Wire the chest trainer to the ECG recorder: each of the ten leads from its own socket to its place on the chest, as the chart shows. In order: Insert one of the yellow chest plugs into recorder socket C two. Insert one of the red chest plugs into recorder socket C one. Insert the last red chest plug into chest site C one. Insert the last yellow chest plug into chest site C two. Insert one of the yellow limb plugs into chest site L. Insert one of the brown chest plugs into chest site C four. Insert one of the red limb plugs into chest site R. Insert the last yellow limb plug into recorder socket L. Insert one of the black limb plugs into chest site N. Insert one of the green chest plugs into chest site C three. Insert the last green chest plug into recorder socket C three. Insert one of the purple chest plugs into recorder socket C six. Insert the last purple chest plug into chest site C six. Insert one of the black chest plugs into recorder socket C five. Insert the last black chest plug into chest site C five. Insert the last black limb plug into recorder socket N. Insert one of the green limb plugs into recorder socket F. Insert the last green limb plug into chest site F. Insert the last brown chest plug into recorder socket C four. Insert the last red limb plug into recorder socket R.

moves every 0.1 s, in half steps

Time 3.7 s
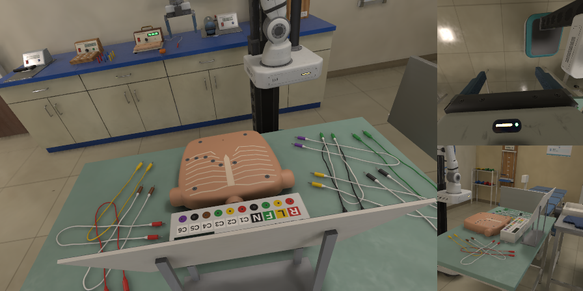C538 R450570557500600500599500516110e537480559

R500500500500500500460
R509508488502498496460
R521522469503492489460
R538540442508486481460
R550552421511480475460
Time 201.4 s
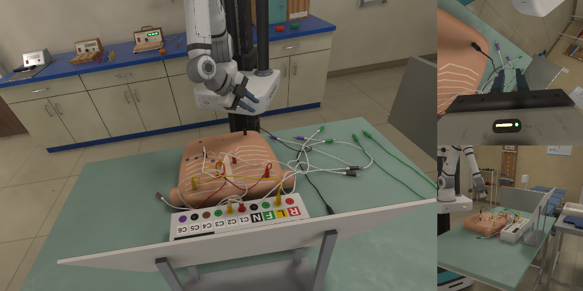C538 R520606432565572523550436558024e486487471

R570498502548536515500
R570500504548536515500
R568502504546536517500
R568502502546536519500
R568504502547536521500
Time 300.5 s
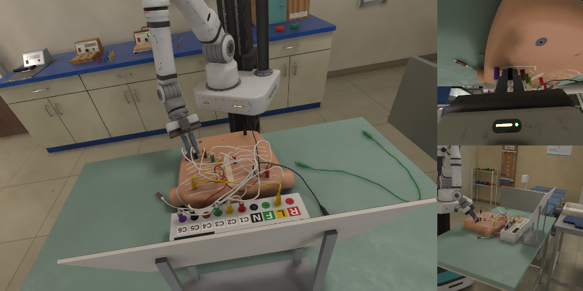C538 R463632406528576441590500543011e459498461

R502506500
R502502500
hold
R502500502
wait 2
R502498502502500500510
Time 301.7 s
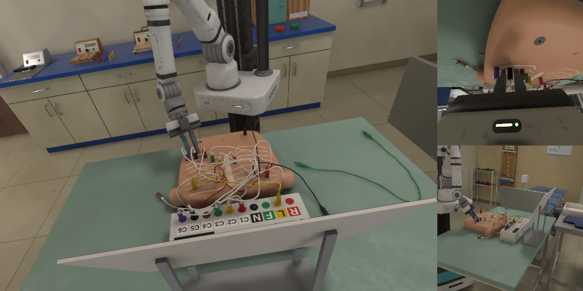C538 R463631407528577442590499543016e459497462

R483450538
R473428553
R475422557500496500500
R485428548502490502500
R505444528506476508500
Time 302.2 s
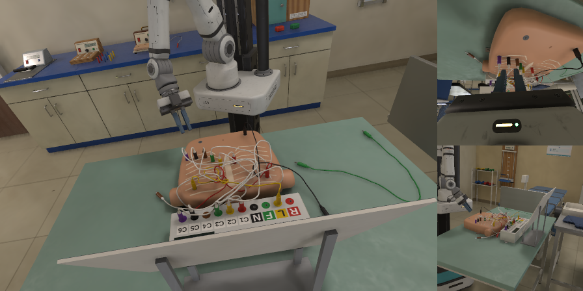C538 R459614420530577444588500547016e465486482

R524458503510460514500
R540472487513450520500
R549482477513444524500
R553488473511442528500
R555490471511442532500
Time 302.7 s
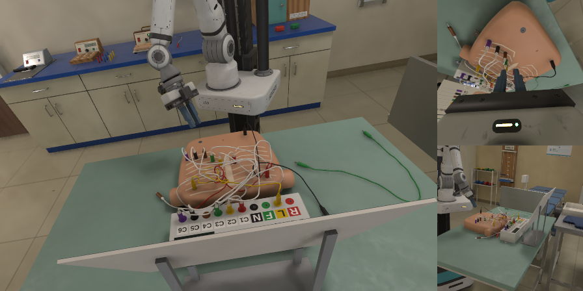C538 R470608415533589468557508582016e475482485

R555492469509444534500
R557494469507444534500
R557496469505446536500
R557496469503446536500
R559496468499446538500
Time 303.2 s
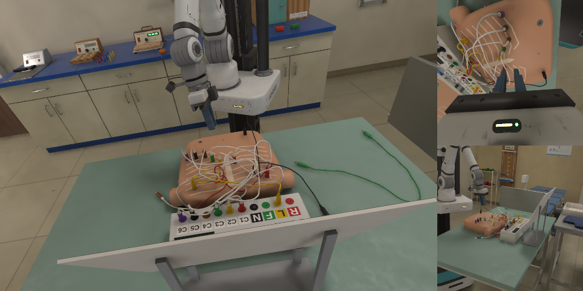C538 R484607408515598485508514599016e484483481

R559496466497448538500
R561496466495448538500
R561498464493448536500
R563498464489450536500
R565500464487450534500
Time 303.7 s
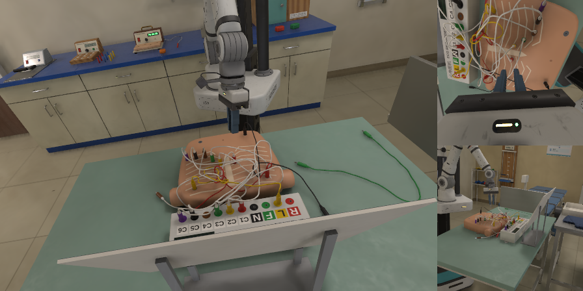C538 R500606399489597479459515590016e495484477

R567500464483450534500
R565500462483450532500
R567502462481450529500
R567504462481452527500
R567506462481452525500
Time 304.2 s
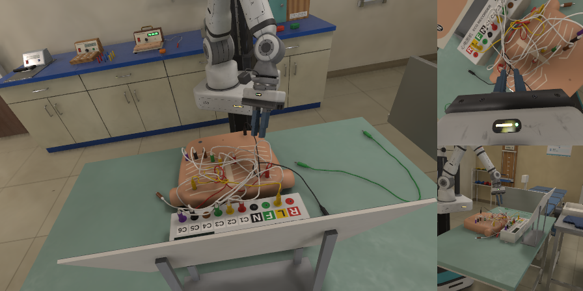C538 R517607389478587457422511562016e505487473

R569506460481452521500
R569510462480452517500
R569512462480454515500
R569516462482454512500
R567520462484454510500
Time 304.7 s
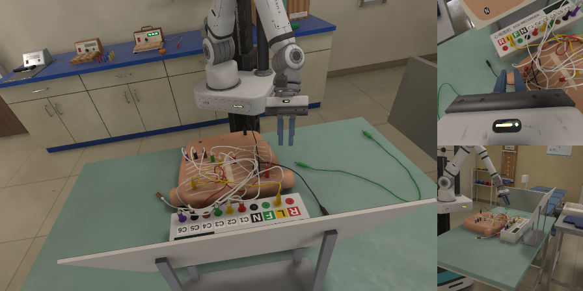C538 R535610379489576436403505524016e514491468

R567524462488456508500
R565528462488458508500
R561538462490460506500
R555552465492464504500
R541568467496472502500
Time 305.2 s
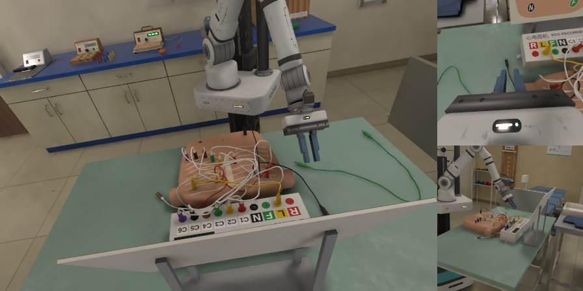C538 R550620370508570429401500489016e521500457

R523586471
R509588478498496498500
R503574480
R500546484
R498520492
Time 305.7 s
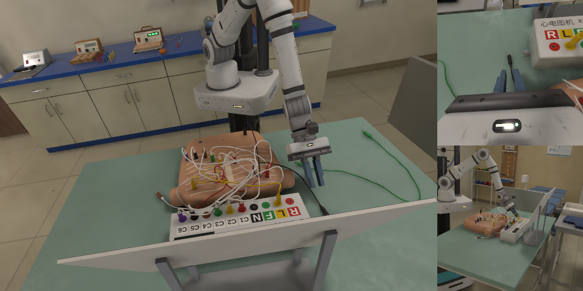C538 R553638365511570429401500486016e526514444

hold
hold
hold
hold
R503504480498500500507
R507510460
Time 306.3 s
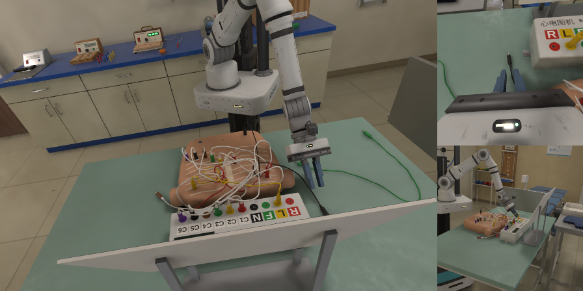C538 R553638364511569428401500485016e526515443

R509518450498500500500
R509520454496500500500
R507526460
R505532464496500500500
R503528476
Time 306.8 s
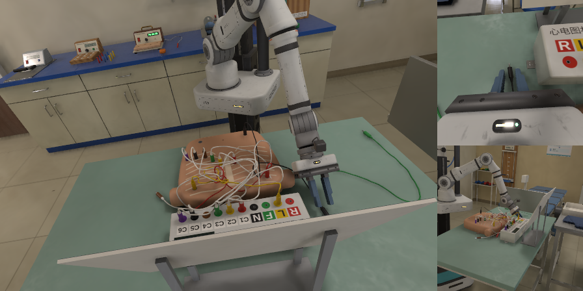C538 R555644352511567427401500486023e528524437

R502520490
R500512498
R500508500
R500506500
R500504500
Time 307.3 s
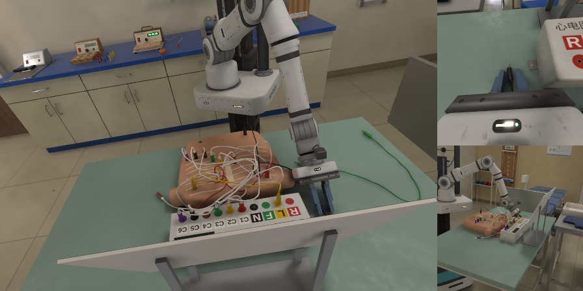C538 R555648351511567426401500486022e528528435

hold
hold
R500502500500500500478
hold
hold
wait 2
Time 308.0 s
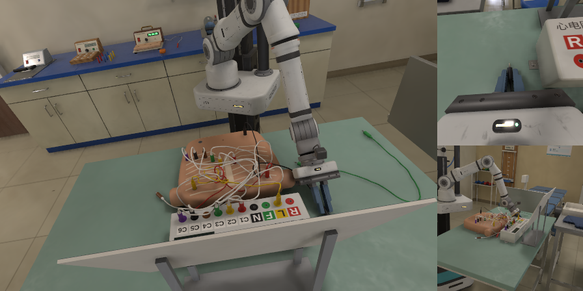C538 R555648351511567426401500485012e528528435

hold
hold
hold
hold
hold
R498478500
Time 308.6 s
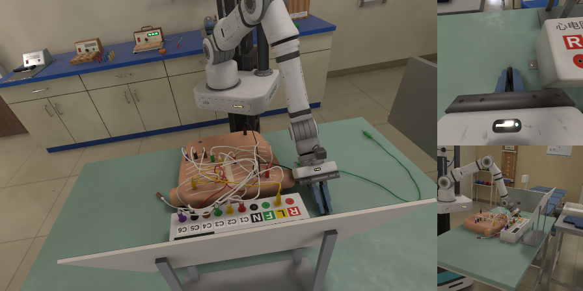C538 R555648351511567426401500485011e528528435

R498452500
R500412500
R500392500502504498500
R496390500504516490500
R490406502506530482500
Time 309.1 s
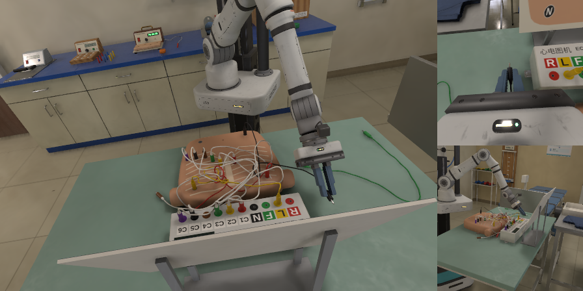C538 R554627351509567427401503490011e524514444

R486428502507540474500
R484442500509544468500
R482454500509548466500
R480458501509548464500
R480464501511548462500
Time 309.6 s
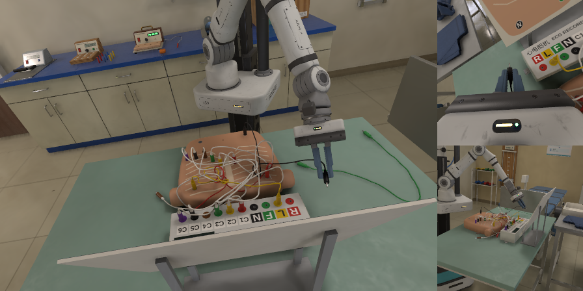C538 R551614351501571429407526525011e521505451

R476468499511548460500
R474470497511548460500
R474474497511548460500
R470476497511548460500
R466480497513546458500
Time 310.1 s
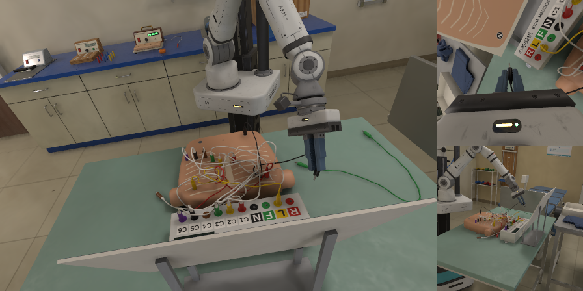C538 R544605351499578438444551565011e516501454

R464484497513546458500
R462486497511548456500
R462488497511548456500
R460490497511546458500
R456492495511546458500
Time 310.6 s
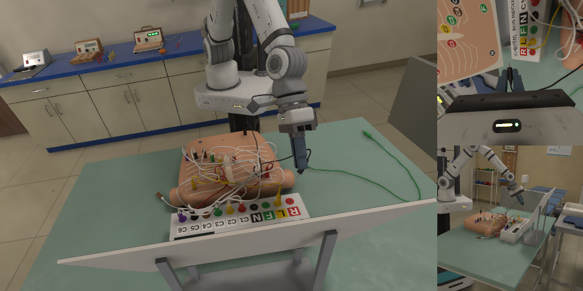C538 R534602350506583445496555583011e508499454

R454494495511548456500
R454494497509548456500
R454494497509548456500
R456494497507548458500
R454494497507548458500
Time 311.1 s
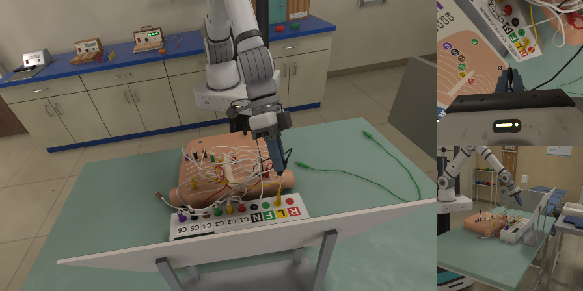C538 R523600349516583447550539577011e500497454

R454494499507548458500
R454494499505548456500
R456500499505548458500
R458506499505544462500
R464520501503538468500
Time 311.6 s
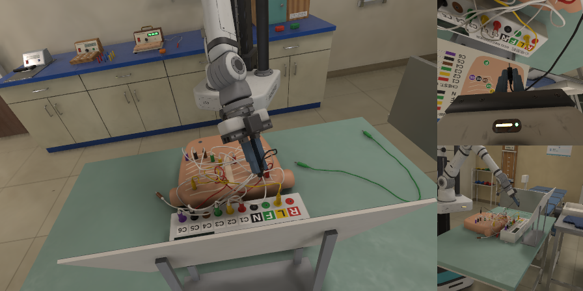C538 R511600348523579443587510549011e493496455

R472536503501530474500
R482556502502518486500
R494570500502508494500
R500576500
R500572500
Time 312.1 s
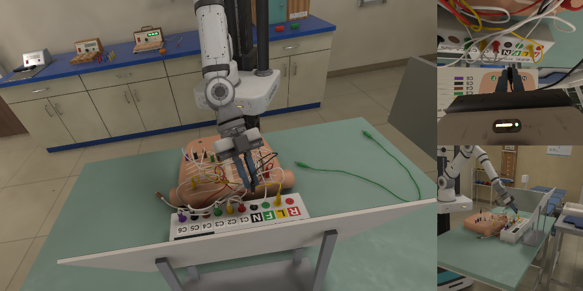C538 R507614348524577441593499536011e492502447

R500558502498500502500
R500542500
R500522502
R500506500
hold
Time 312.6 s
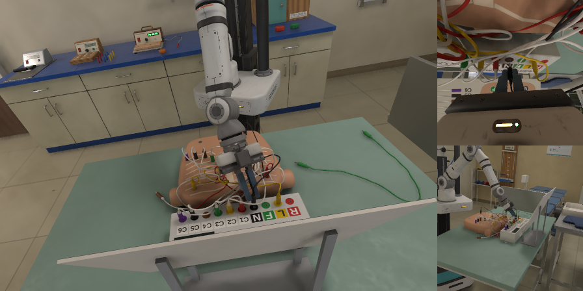C538 R507624348523576440593500536011e492507442

hold
hold
R500500500
R500502500
R500508500
R500510500
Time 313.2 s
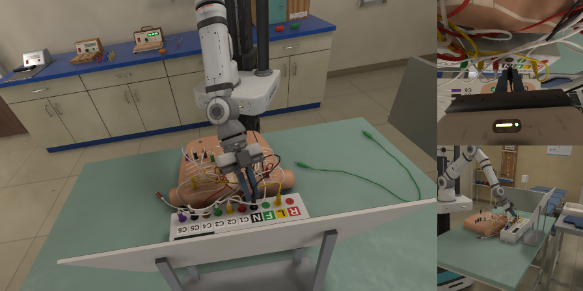C538 R507624348523576440593500536011e492507442

R502510502
R502510502
R500512502
R500512500
R500512498
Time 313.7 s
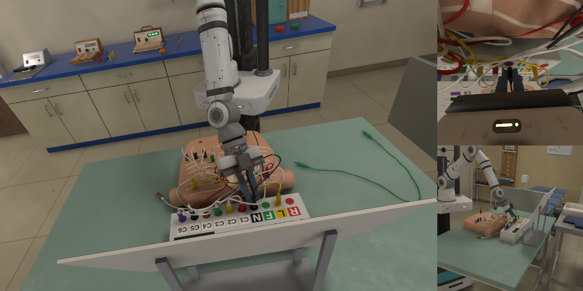C538 R507627349523576440593500536011e492508441

R500514498
R500516498
R500514498
R500518498502500500500
R500522498
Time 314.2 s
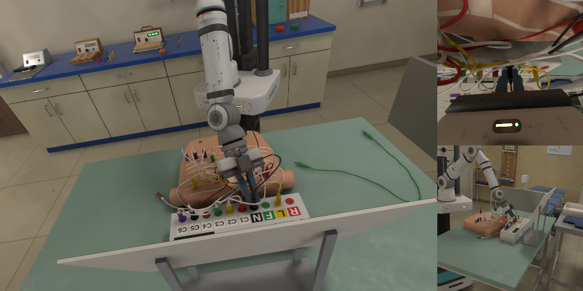C538 R507628349524576439593500536011e492509440

R500524498
hold
hold
R500512498
R500508498
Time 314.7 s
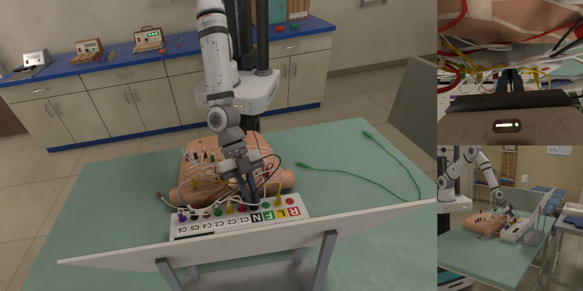C538 R507629349524576439593499536011e492510439

R500504498
R500500500
hold
hold
R500500500500500500514
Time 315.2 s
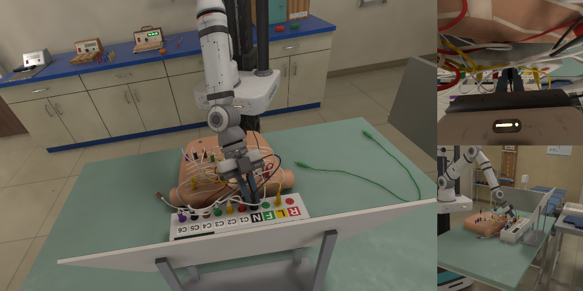C538 R507629348524576440593499536011e492510439

hold
hold
hold
hold
hold
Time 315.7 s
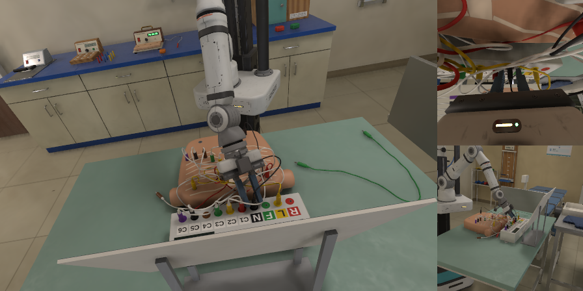C538 R507629348524576440593499536025e492510439

R500496502
R494482514
R489462530
R481434548
R478418563
